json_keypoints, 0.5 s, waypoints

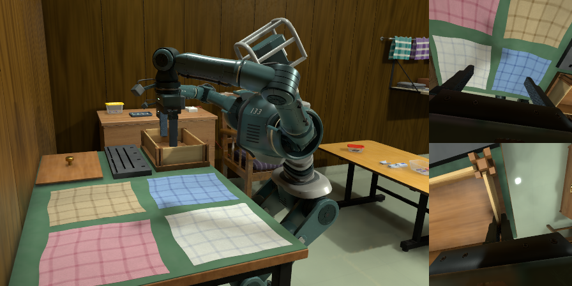R 367 -381 67, 0 -1 -100, 3 -100 1, 5. L 483 251 216, 0 0 -100, 0 -100 0, 110. Base. Camera 684 1186 458, -33 -91 -26, -94 33 2
{"right": {"points": [366.6, -380.2, 187.0, 366.4, -368.2, 67.0, 367.2, -393.4, 67.1]}, "left": {"points": [483.0, 250.9, 336.1, 483.2, 185.9, 216.2, 482.9, 315.9, 216.1]}, "base": [0.0, 0.0, 0.000]}

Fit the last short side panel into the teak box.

{"right": {"points": [367.2, -382.0, 174.9, 366.1, -371.1, 54.9, 366.7, -391.3, 54.8]}, "left": {"points": [483.1, 250.8, 336.6, 483.3, 185.8, 216.7, 483.0, 315.8, 216.6]}, "base": [-0.2, -0.6, 0.000]}
